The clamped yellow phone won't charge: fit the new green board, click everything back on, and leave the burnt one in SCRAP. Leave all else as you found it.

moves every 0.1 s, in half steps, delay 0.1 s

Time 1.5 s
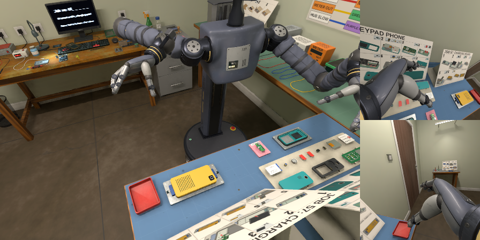C544 R465585374498561421411463473096t515488623i521606624m504606625r487607622l472604602e436571479 L624606363422555472463495593096t515512623i521394624m504394625r487393622l472396602e675637451

hold
R500496500 L500496500
R500486500e500486500 L500486500e500486500
R500472500e500470500 L500472500e500472500
R502460501e500460500 L500460500e500462500
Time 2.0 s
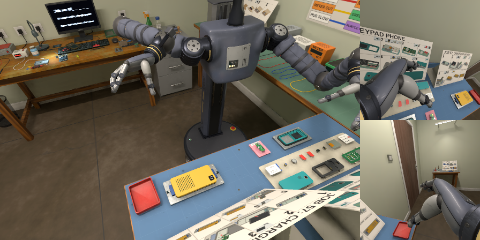C544 R465581373498561421411463473096t515488623i521606624m504606625r487607622l472604602e436568479 L624603363422555472463495593096t515512623i521394624m504394625r487393622l472396602e675633451

R501452503e500460500 L502452501e501456498
R500450500e500458500 L500448500e502452497
R500454500e500460500 L500454500e501456498
R500462500e500460500 L500462500e499462502
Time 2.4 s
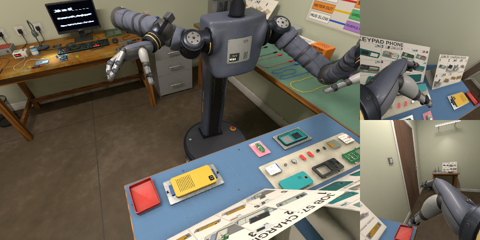C544 R465572374498561421411463473096t515488623i521606624m504606625r487607622l472604602e436561479 L624593363422555472463495593096t515512623i521394624m504394625r487393622l472396602e675626450

R500460500e500458500 L500460500e499460502
R500458500e500458500 L499458502e500458500
R500458500e500460500 L499460502e500460500
R500460500e500460500 L502462501e500462500
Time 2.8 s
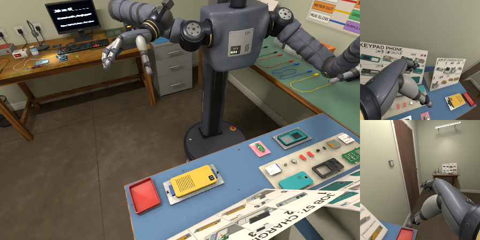C544 R465563374498561421411463473096t515488623i521606624m504606625r487607622l472604602e436552479 L624584363422555472463495593096t515512623i521394624m504394625r487393622l472396602e675617450

R500460500e500460500 L502460501e500460500
R500460500e500460500 L500460500e500460500
R500462500e500460500 L500460500e500460500
R500462500e500460500 L500462500e500460500
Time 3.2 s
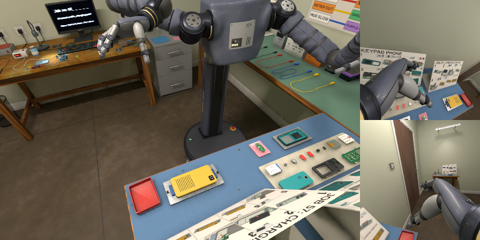C544 R465554373498561421411463473096t515488623i521606624m504606625r487607622l472604602e436543479 L624576363422555472463495593096t515512623i521394624m504394625r487393622l472396602e675608451

R500468500e500462500 L500468500e500464504
R500480500e500470500 L500480500e499476506
hold
R502498501
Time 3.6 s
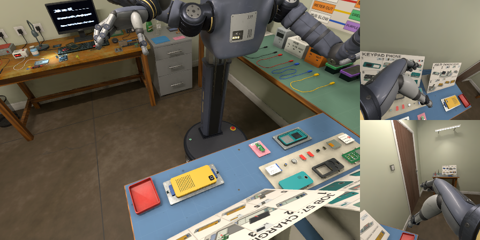C544 R465549373498561421411463473096t515488623i521606624m504606625r487607622l472604602e436535479 L624570363422556472463495593096t515512623i521394624m504394625r487393622l472396602e675601451

hold
R500498500
hold
B501500503
B507500514
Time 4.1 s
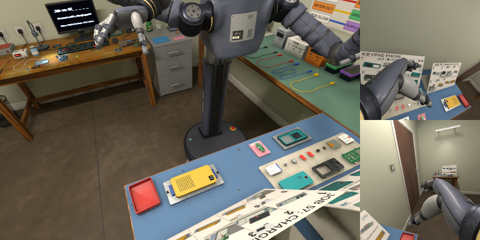C544 R465549373498561421411463473096t515488623i521606624m504606625r487607622l472604602e436535479 L624570363422555472463495593096t515512623i521394624m504394625r487393622l472396602e675601451

B516500531
R507502492 L507502495 B522501544
B522501545
B517501533
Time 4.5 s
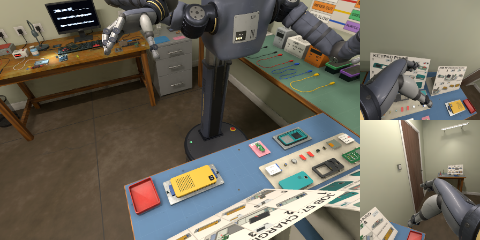C544 R477549361505561421414463466096t515488623i521606624m504606625r487607622l472604602e440535464 L636570363424556465455495589096t515512623i521394624m504394625r487393622l472396602e680601455

hold
R487494514 L488492509
hold
hold
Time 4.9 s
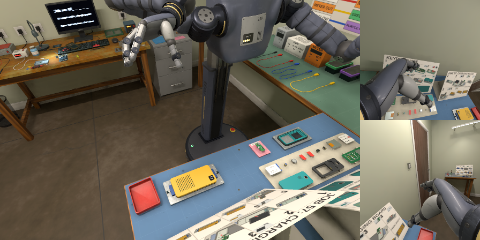C544 R488549351509561421416462461096t515488623i521606624m504606625r487607622l472604602e444535452 L647570363426555461450494587096t515512623i521394624m504394625r487393622l472396602e684601458

hold
hold
hold
hold
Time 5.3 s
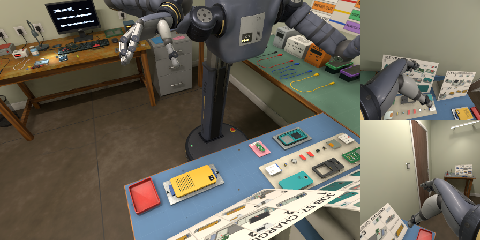C544 R487549352509561421416462461096t515488623i521606624m504606625r487607622l472604602e444535453 L646570362426555461450495587096t515512623i521394624m504394625r487393622l472396602e684601458

R496500502
hold
hold
R504502498
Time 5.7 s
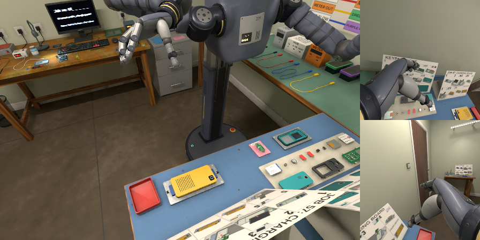C544 R487549352509561421416463461096t515488623i521606624m504606625r487607622l472604602e444535453 L646570363426555461450495587096t515512623i521394624m504394625r487393622l472396602e684601458

R507508495504498498500
R514520487509494493500
R524530479511490490500e500502477
R533542475514488487500e501502470
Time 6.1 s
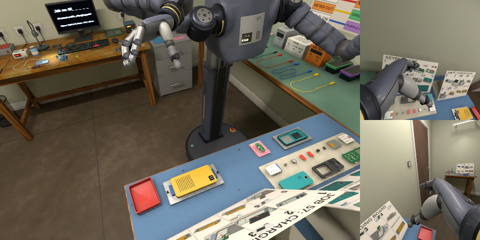C544 R489551351512563423416466458096t515488623i521606624m504606625r487607622l472604602e444536450 L646570363426555461450495587096t515512623i521394624m504394625r487393622l472396602e684601458

R541552473518486485500e503506460
R548562470520486482500e503512451
R555574470525484477500e505516445
R563584472528482472500e504526442
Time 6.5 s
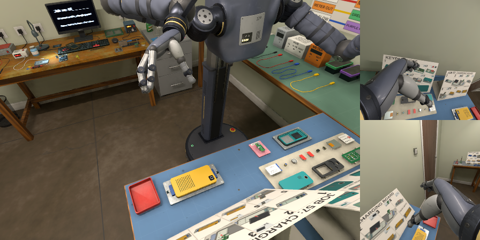C544 R498562345527570434417481447096t515488623i521606624m504606625r487607622l472604602e444537442 L646570363426555461450495587096t515512623i521394624m504394625r487393622l472396602e684601458

R568594475531482467500e509532438
R571602481535484465500e509540438
R576608489538488459500e507550441
R576614496541490454500e509562445
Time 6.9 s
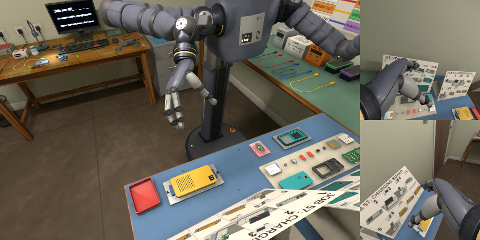C544 R516586340555573459426520436096t515488623i521606624m504606625r487607622l472604602e446547425 L646570363426555461450495587096t515512623i521394624m504394625r487393622l472396602e684601458

R577618503543494451500e509568452
R575618511542500448500e512578460
R572616519544504445500
R569606524545508438500e511592485
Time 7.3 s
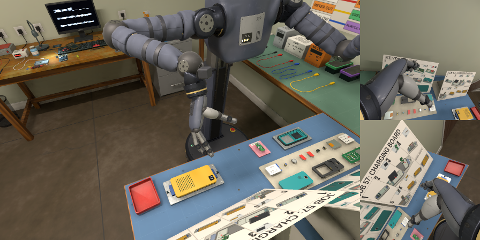C544 R531608341578559480441559445096t515488623i521606624m504606625r487607622l472604602e448560417 L646570363426556461450495587096t515512623i521394624m504394625r487393622l472396602e684601458

R566588525541512434500e510592499
R562564520536520426500e507592516
R554528506531530416500e507588527
R536494491529544410500
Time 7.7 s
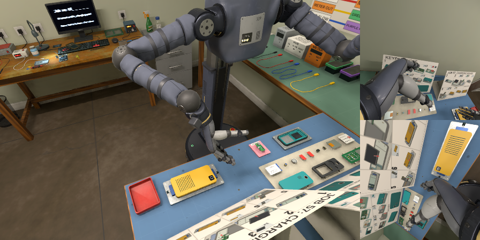C544 R547626346597518484478594472096t515488623i521606624m504606625r487607622l472604602e450580416 L646570363426555461450495587096t515512623i521394624m504394625r487393622l472396602e684601458

R512468475536558407500
R490454466548566403500e514588559
R468452467561566396500e519586567
R454460475569560390500e527586573
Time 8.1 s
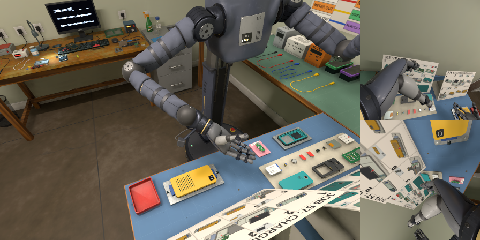C544 R550619340574464443540591495096t515488623i521606624m504606625r487607622l472604602e452599427 L646570363426555461450495587096t515512623i521394624m504394625r487393622l472396602e684601458

R445474487573552387500e535586578
R442488496573542387500e543580581
R440498504567536389500
R437506512560534394500
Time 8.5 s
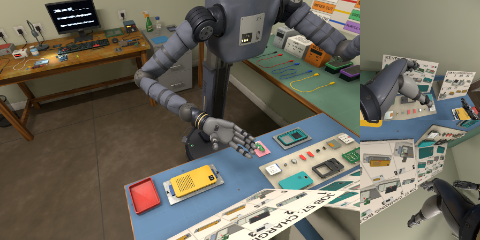C544 R536614335511472405595530502096t515488623i521606624m504606625r487607622l472604602e459616443 L646570363426555461450495587096t515512623i521394624m504394625r487393622l472396602e684601458

R438514519553530397500
R440520523548528403500
R444524528544526410500e548532568
R450524531538524416500e546524564
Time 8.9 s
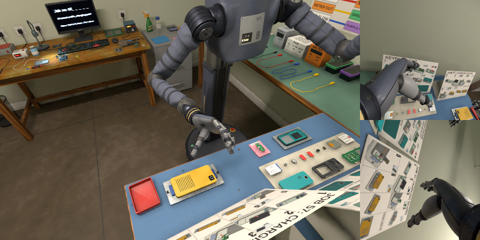C544 R521619338483519403587457476096t515488623i521606624m504606625r487607622l472604602e470628460 L646570363426555461451495587096t515512623i521394624m504394625r487393622l472396602e684601458

R454524531531524423500e546522560
R459524531527522430500e545518554
R466520531522520439500e542512548
R472518528517518447500e539508541
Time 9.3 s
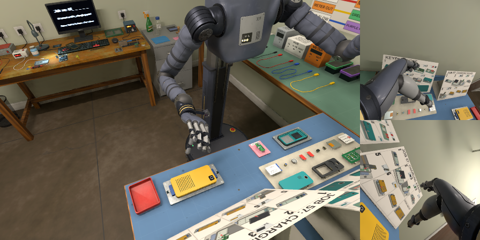C544 R511626346489551415544426449096t515488623i521606624m504606625r487607622l472604602e479632473 L646570363426555461450495587096t515512623i521394624m504394625r487393622l472396602e684601458

R477514524515514455500e531506534
R481512521511512465500e526504527
R485508517508510475500
R491506511505506484500
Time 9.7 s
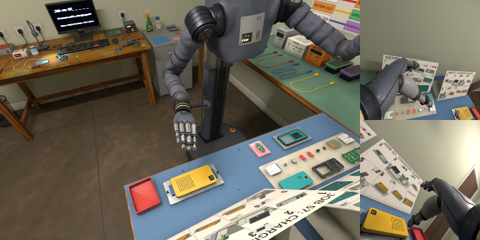C544 R506630352500563422510422438096t515488623i521606624m504606625r487607622l472604602e486633481 L646570363426555461450495587096t515512623i521394624m504394625r487393622l472396602e684601458

R495502504502502492500
hold
hold
R500500500
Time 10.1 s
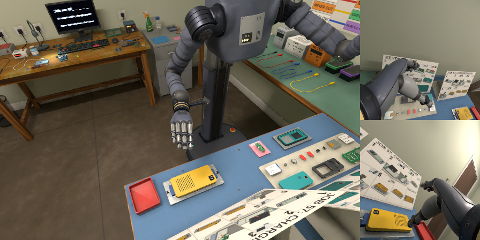C544 R505630353503564423502423436096t515488623i521606624m504606625r487607622l472604602e487633483 L646570363426555461450495587096t515512623i521394624m504394625r487393622l472396602e684601458

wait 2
Ri501500500r500495501
Rm501500500r500472499l501485506
Ri502500500m502500500r501440477l505454502
Rr502441452l507437478
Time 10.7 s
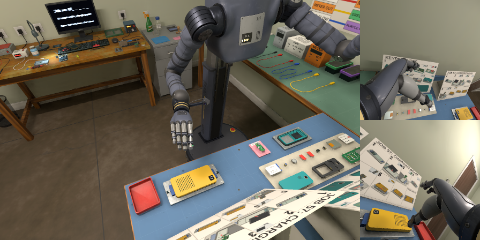C544 R504630353503564423503423436096t515488623i522606624m505606625r485574619l473586609e487633483 L646570363426555461450495587096t515512623i521394624m504394625r487393622l472396602e684601458

Rr505466447l506453454
Rr502492467l504481457
Rr500500489l500499478
Rr500500498l501500496
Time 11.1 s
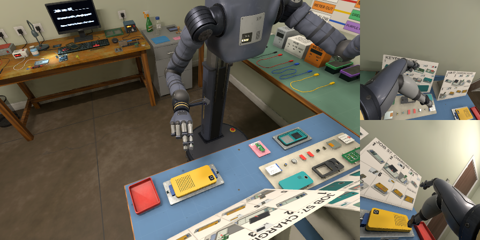C544 R504630353503564423503423436096t515488623i523606624m506606625r490540568l478538563e487633483 L646570363426555461450495587096t515512623i521394624m504394625r487393622l472396602e684601458

R501502494504498500500t500505501i501494501m500495500r500500499l501500498
R503508483517494503500
R504512473529490506500m500495500l500501498
R507514469533488508500t500505501i500498500m500499500r500500499
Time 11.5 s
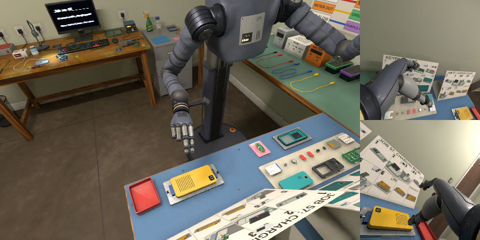C544 R505632351504570429506429430094t515492624i524600625m506602625r490540567l479539560e483632479 L646570363426555461450495587096t515512623i521394624m504394625r487393622l472396602e684601458

R506516471533488508500t500502500i500499500m500498500
R506518474533488508500
R505520475533488508500i500501500
R507520476534488506500
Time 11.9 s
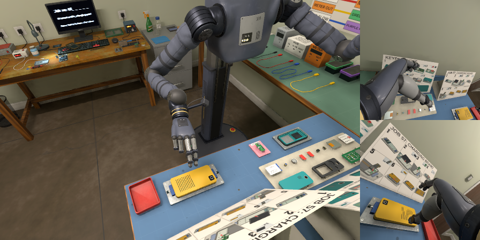C544 R506636345505586449516449416090t515495624i524599625m506600625r490540566l479539560e465623463 L646570363426555461450495587096t515512623i521394624m504394625r487393622l472396602e684601458

R504522477534488506500
R503526479533488508500
R503528483533488508500
R504528486533488508500
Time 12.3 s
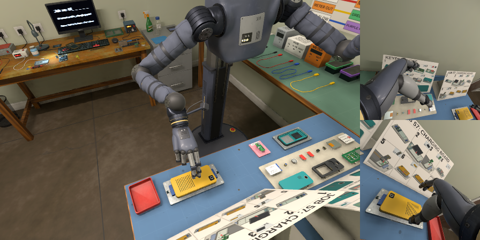C544 R507642341504596473526473407090t515495624i524600625m506600625r490540566l479539560e454611445 L646570363426555461450495587096t515512623i521394624m504394625r487393622l472396602e684601458

R504528489531488507500
R503528490531488507500
R500524493526490506500e496458447
Re497476473
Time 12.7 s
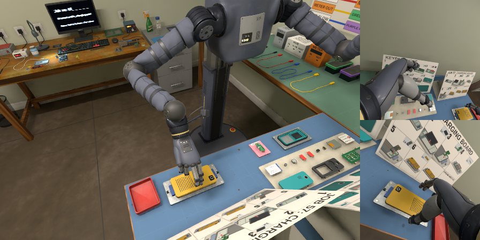C544 R508649340500600497535497406090t515495624i524600625m506600625r490540566l479539560e451600430 L646570363426555461450495587096t515512623i521394624m504394625r487393622l472396602e684601458

hold
R501500503501500498500
hold
hold
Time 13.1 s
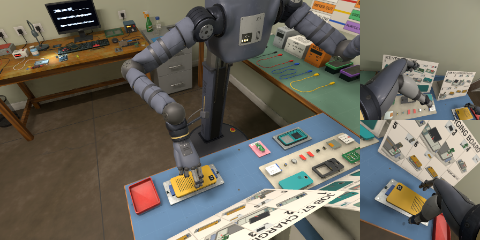C544 R508650340500600500536500407090t515495624i524600625m506600625r490540566l479539560e451597427 L646570363426555461450495587096t515512623i521394624m504394625r487393622l472396602e684601458

R501514494
R502530489
R500540493
R501544498
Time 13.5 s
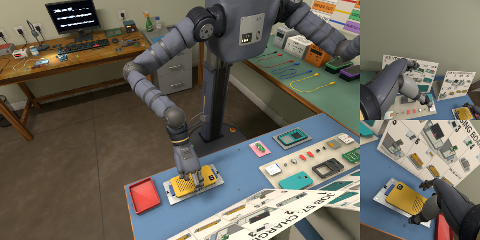C544 R508654338500600500537500407090t515495624i524600625m506600625r490540566l479539560e452598426 L646570363426555461450495587096t515512623i521394624m504394625r487393622l472396602e684601458

R500540500
R500528500
R500514500
hold
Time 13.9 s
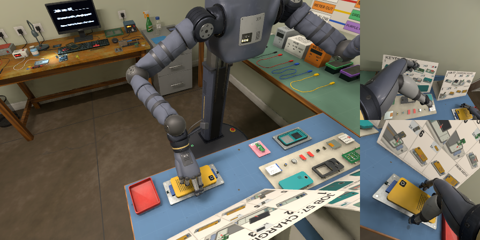C544 R508662339500600501536500407090t515495624i524600625m506600625r490540566l479539560e454603427 L646570363426555461450495587096t515512623i521394624m504394625r487393622l472396602e684601458

R500500500
hold
Rt500506500i500495500m500496500
Rm500495500
Rt500506500i500495500m501495500
Rt500506500i500495500m501495500
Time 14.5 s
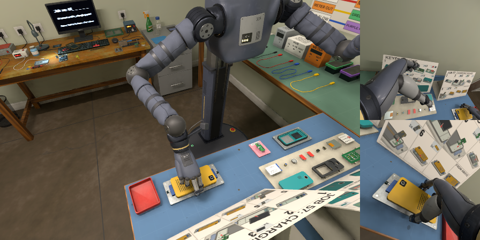C544 R508662338500600500536500407081t515500624i524595625m506596625r490540566l479539560e454603427 L646570363426555461450495587096t515512623i521394624m504394625r487393622l472396602e684601458

Rt500506500i500495500m500495500
Rt500506500i500495500m500495500
Rt500506500i500497500m500497500
Rt500520500i499491501m500491500r500501498l500500498
Rt501533496i499484500m500485498r500500497
Rt502537495i499481500m499483498r500500497l501500497
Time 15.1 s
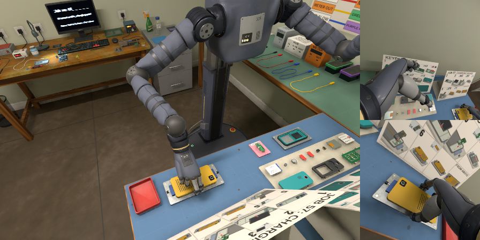C544 R508662338500600500536500407072t515505624i524591625m507592625r490540565l479539559e454603427 L646570363426555461450495587096t515512623i521394624m504394625r487393622l472396602e684601458

Rt502537494i499480499m499481497r500500497
Rr500500497l501501497
Rr500500497
Rr500500497l500500498
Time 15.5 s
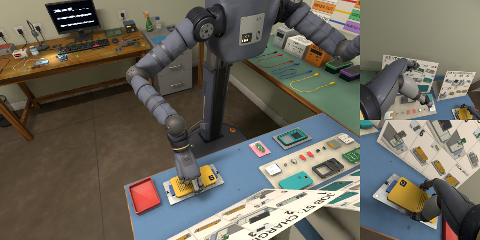C544 R508662338500600500536500407070t515506625i524591625m506591625r490540561l479540556e454603427 L646570363426555461450495587096t515512623i521394624m504394625r487393622l472396602e684601458

Rr500500497l500500498
hold
R500496500r500501498l500501498
R500490500
R500484500
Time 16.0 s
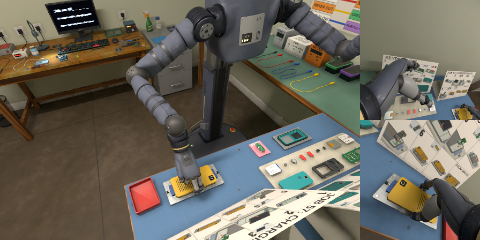C544 R508662338500600501536501407070t515506625i524591625m506591625r491540558l479540553e454603427 L646570363426555461450495587096t515512623i521394624m504394625r487393622l472396602e684601458

R500480500r499501499l500501499
R501474503
R501480503
R500482500r500502499
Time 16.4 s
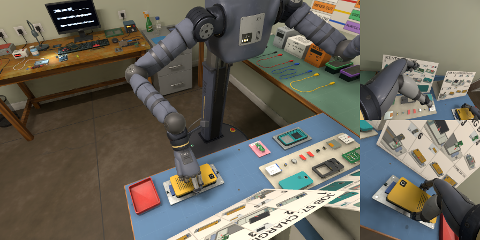C544 R508658339500600500536500407070t515506625i524591625m506591625r490542557l478542552e453601426 L646570363426555461450495587096t515512623i521394624m504394625r487393622l472396602e684601458

R500486500500500500500
hold
R500496500
hold
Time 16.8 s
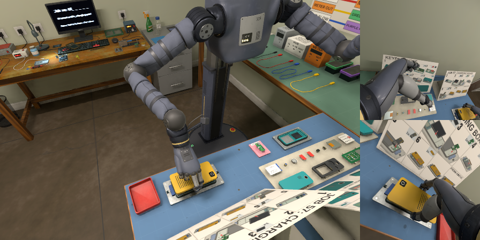C544 R508655338500600500536500407070t515506625i524591625m506591625r490543556l478542551e452600426 L646570363426555461450495587096t515512623i521394624m504394625r487393622l472396602e684601458

hold
R527500513
R557500529
R581500540
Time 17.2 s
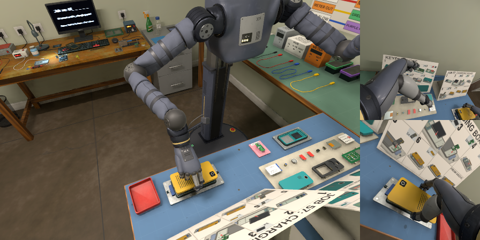C544 R510655339500600500536500407070t515506625i524591625m506591625r490543556l478542551e453601426 L646570363426555461450495587096t515512623i521394624m504394625r487393622l472396602e684601458

R593500547
R599498549
R599500549
R599504549
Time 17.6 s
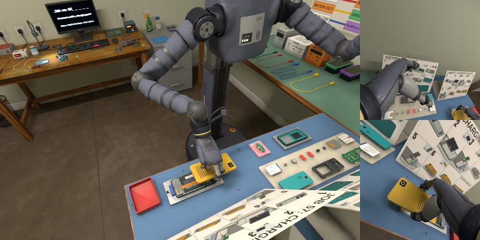C544 R529655349500600500536500407070t515506625i524591625m506591625r490543556l478542551e460610425 L646570363426555461450495587096t515512623i521394624m504394625r487393622l472396602e684601458

R596510547
R581528540
R561546531
R532552516
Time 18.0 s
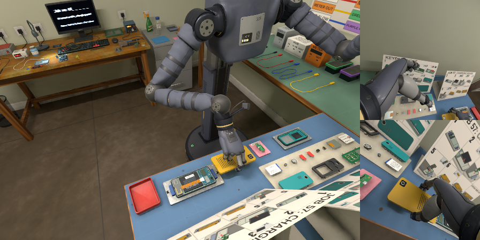C544 R549658358500600500536500407070t515506625i524591625m506591625r490543556l478542551e472623424 L646570363426555461450495587096t515512623i521394624m504394625r487393622l472396602e684601458

R510544506
R500524500
R499508502
R499508502
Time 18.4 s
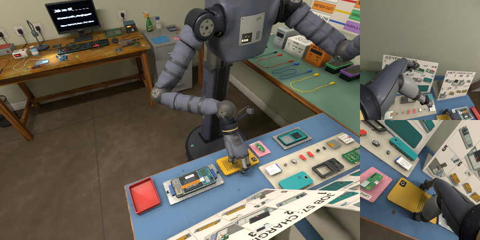C544 R554666360500600500536500407070t515506625i524590625m506590625r490543556l478542551e476627426 L646570363426555461450495587096t515512623i521394624m504394625r487393622l472396602e684601458

Rt504537493i498481499m500483498
Rt503528497i498486500m500487499
Rt501510500i500495500m500496500
Rt500499500i501501500m500501500
